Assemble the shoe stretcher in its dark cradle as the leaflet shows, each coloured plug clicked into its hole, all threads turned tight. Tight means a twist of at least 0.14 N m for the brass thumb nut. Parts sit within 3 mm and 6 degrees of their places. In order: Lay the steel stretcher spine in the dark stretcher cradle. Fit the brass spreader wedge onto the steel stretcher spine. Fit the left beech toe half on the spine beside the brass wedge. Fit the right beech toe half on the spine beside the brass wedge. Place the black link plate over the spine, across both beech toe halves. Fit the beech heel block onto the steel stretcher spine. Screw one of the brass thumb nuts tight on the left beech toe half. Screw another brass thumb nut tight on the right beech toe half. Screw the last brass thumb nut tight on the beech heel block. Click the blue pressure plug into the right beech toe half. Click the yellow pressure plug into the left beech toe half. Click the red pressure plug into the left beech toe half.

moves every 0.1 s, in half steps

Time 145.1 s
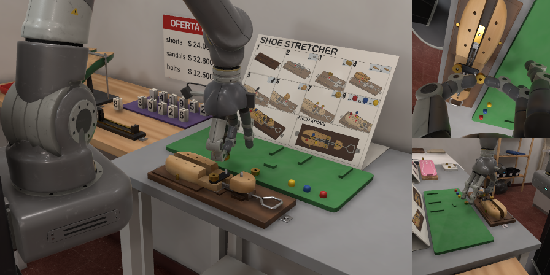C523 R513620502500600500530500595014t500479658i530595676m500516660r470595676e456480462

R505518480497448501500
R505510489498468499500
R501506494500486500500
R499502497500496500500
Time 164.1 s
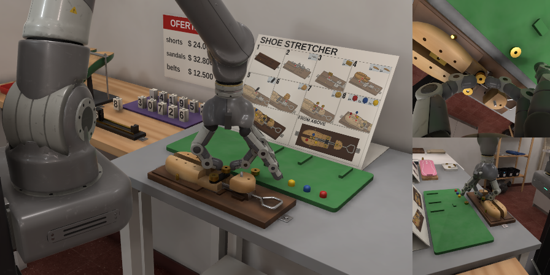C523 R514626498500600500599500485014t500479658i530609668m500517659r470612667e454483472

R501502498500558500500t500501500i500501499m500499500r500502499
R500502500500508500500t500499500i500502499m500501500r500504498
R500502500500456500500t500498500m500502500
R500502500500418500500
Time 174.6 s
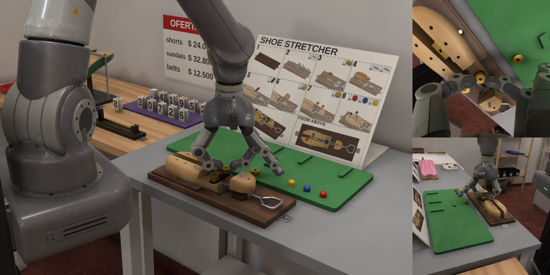C523 R514626498500600500600500504014t500479657i530615665m500516659r470612667e456482470

R500502500498596499500m500497499r500499500e478508528
R500502500498558499500t500501500m500499500r500499501
R500502500500508500500t500499500m500501500
R500502500500456500500t500497500m500502500
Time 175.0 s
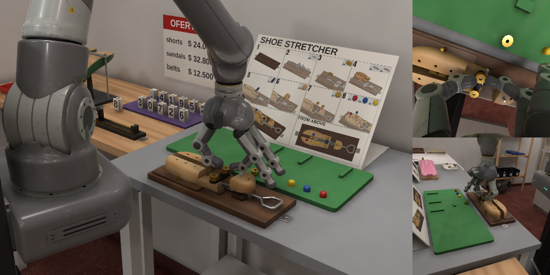C523 R514626498500600500592500462014t500480657i530616665m500517660r470613667e453483473

R500502500500418500500
R500502500500400500500
R502500501500396500500m500501500
R499500502500396500500
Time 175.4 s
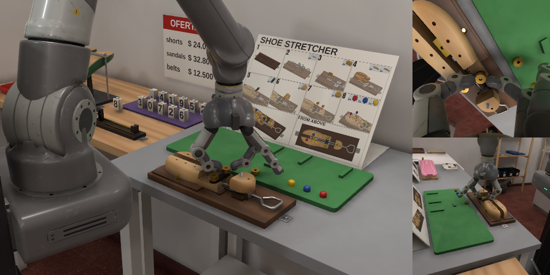C523 R514626499500600500595500531019t500477657i530616665m500519660r470612667e457482469

R499500502500398500500i500502499m500501500r500502499
R500500500500398500500i500505496m500501500r500507495
R501500498500396500500t500500501i500505496r500507495
R500500500500396500500e509498489
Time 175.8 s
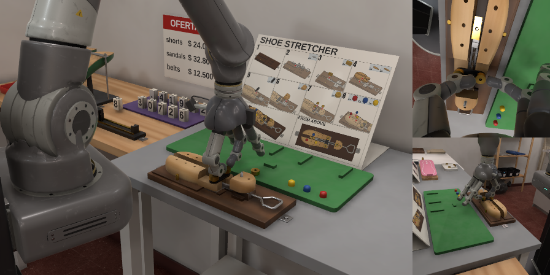C523 R514626499500600500544500590020t500477657i530619662m500520660r470618663e460481465

R497500501500406500500t500504501i500506495m500496500r500507494
R497500501500444500500t500505500
R501500498500490500500t500502500m500495500
R503500499500544500500i500502498m500499499
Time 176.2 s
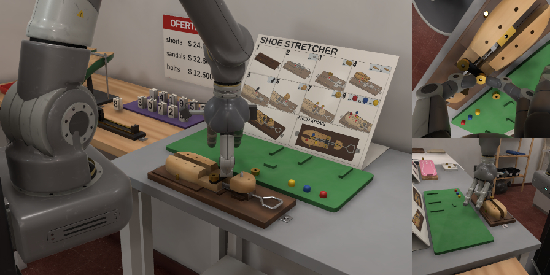C523 R513626499500600500502500600016t500479658i530623659m500518660r470624658e461481463

R503502502500584500500t500502498i500499501m500496497r500498501
R502502501500598500500i500496503r500495504
R500500500500602500500t500503499i500495504m500496499r500494505
R500500500500604500500i500495504r500492506
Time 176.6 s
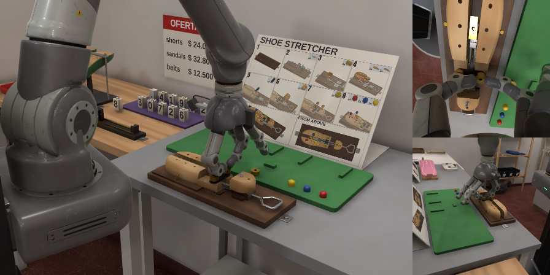C523 R514626499500600500567500575014t500479657i530619662m500517659r470620661e459482466

R501502498500604500500i500494505r500492506e484506523
R501502498500604500500i500494504m500497499r500493505
R501502498500602500500t500503499i500497502r500493504
R499502497500602500500
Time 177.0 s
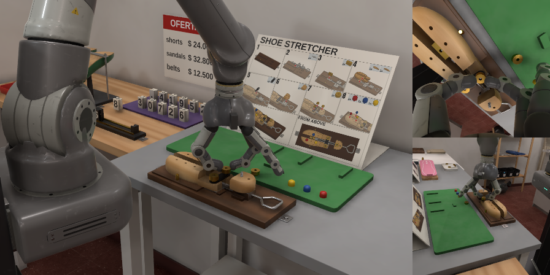C523 R514626498500600500600500504014t500479658i530612667m500516659r470611667e456483471

R499502497500596500500t500502499i500499500m500498499r500498502
R500502500500558500500t500501500i500499501m500499500r500502499
R500502500500508500500t500499500m500501500r500504498
R500502500500456500500t500497500i500501500m500502500
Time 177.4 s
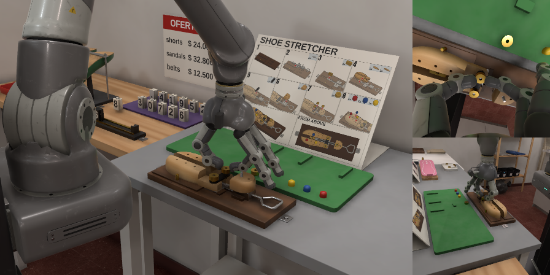C523 R514626498499600500592501462014t500479658i530613667m500516659r470611668e454483473

R500502500500418500500
R500502500500400500500m500502500
R499500502501396498500
R499500502500396500500e511496486
